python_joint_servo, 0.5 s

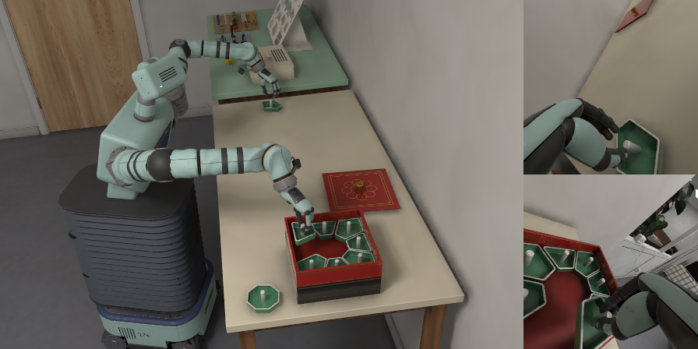R joints 136 70 -119 67 112 -81 89, 707 -405 973, 0 -1 -100, 73 -68 0, 5, tips 13 29 105, 17 47 106, 3 47 105. L joints 105 128 -101 96 145 -56 -26, 447 568 866, 0 0 -100, -95 30 0, 22, tips 12 -22 104, 18 -57 106, 4 -57 105. Torso joints 100. Base. Camera 861 -1506 1924, -19 80 -57, 98 18 -7
right.servo_j([2.377, 1.215, -2.072, 1.169, 1.962, -1.415, 1.558])
right.gripper.move(0.005)
right.move_thumb(0.013, 0.029, 0.105)
right.move_index(0.017, 0.047, 0.106)
right.move_middle(0.003, 0.047, 0.105)
left.servo_j([1.838, 2.228, -1.759, 1.674, 2.529, -0.982, -0.455])
left.gripper.move(0.022)
left.move_thumb(0.012, -0.022, 0.104)
left.move_index(0.018, -0.057, 0.106)
left.move_middle(0.004, -0.057, 0.105)
torso.move(0.100)
base.move(0.000, 0.000, 0.000)

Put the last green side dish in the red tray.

right.servo_j([2.323, 1.226, -2.065, 1.172, 1.957, -1.361, 1.581])
right.gripper.move(0.000)
right.move_thumb(0.014, 0.035, 0.102)
right.move_index(0.017, 0.041, 0.104)
right.move_middle(0.004, 0.044, 0.104)
left.move_thumb(0.013, -0.022, 0.104)
left.move_index(0.018, -0.057, 0.105)
left.move_middle(0.003, -0.057, 0.105)
